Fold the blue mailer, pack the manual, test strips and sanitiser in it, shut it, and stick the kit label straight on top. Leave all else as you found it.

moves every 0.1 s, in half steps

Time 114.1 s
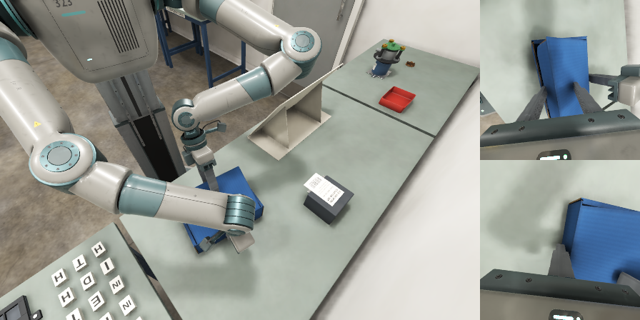C552 R492676308489598518448479583000e419584311 L478656337518594470549465420069e538569393

L503506494501500499500
L499510501504500502500
L494516505511500506500
L492522510518500511497
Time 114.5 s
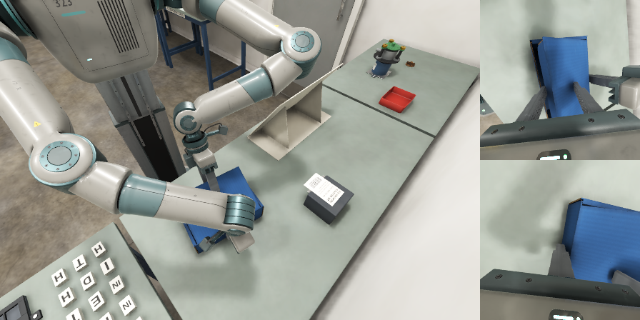C552 R492676308489598517448479583000e419584311 L478657336518594471549466420069e538570393

L491526511525500515508e497492494
L491526511532500520490
L494524508536500521500
L492524510540500523506
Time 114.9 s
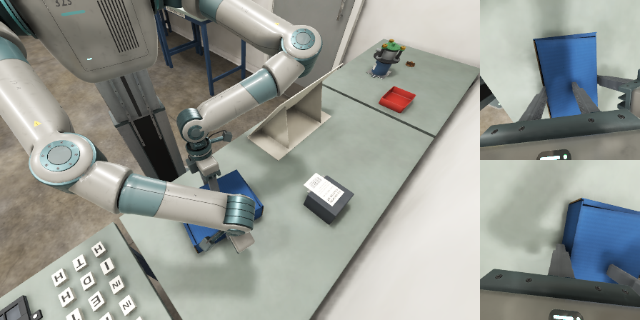C552 R492676309489598518448479583000e419584311 L477661338509598485551483416063e538568392

L493524507537500523500
L494522503532500520500
L496514501521498514500
L496508501512500508500
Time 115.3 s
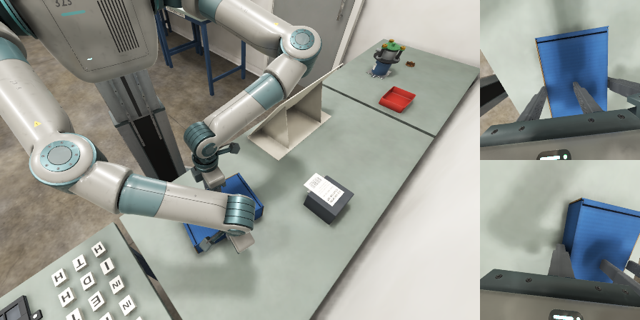C552 R492676308489598518448479583000e419584311 L477664338499600502552502415068e537568391

hold
L494502503504500502500
hold
hold
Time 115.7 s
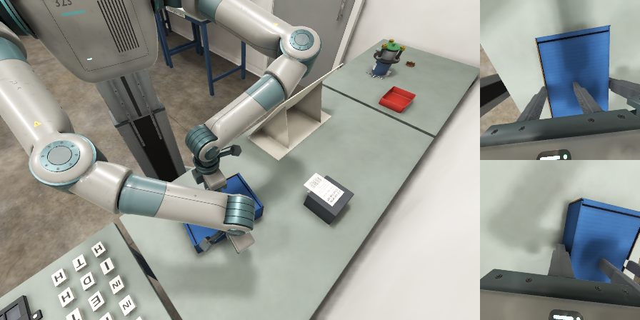C552 R492676308489598517448479583000e419584311 L477664338498600504553504415068e537568390

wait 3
R496496501
hold
hold
R496466498 L497474506
R497434494501500501500 L505446509501500499496
R499394484504500502500 L544430519498496489500
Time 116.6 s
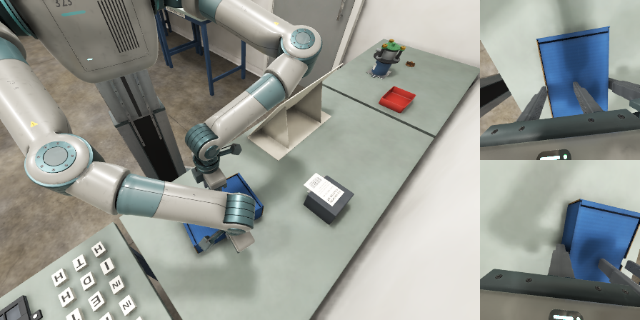C552 R492673308489598518448479583000e418582309 L477662339497600504553505415064e538567391

R498376477 L589436527493490477496e539440540
R494386467506502503500 L630458536489486467500
R489408464 L654476538486482461496
R490444471 L664488537485482460500
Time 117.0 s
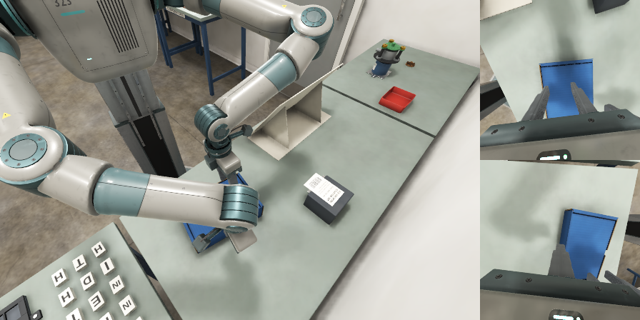C552 R492657304488597519449477583000e417572304 L491654342509600500557495418056e544558399

L667494537485482457496
L665494536485482457500e534486570
R494496500 L664494537485482457496e527488562
L667494537485480457500e525492563
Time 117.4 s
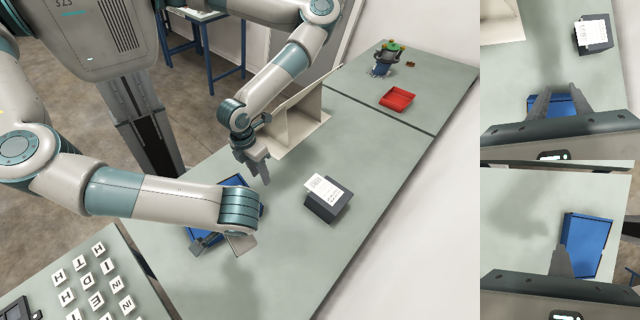C552 R491652301487597521449476583000e417570303 L522653349535594493561472426048e550555411

L664494537485482457496e520498558
L660494536485482457500
L650494534485484460496
L625496530487486465500
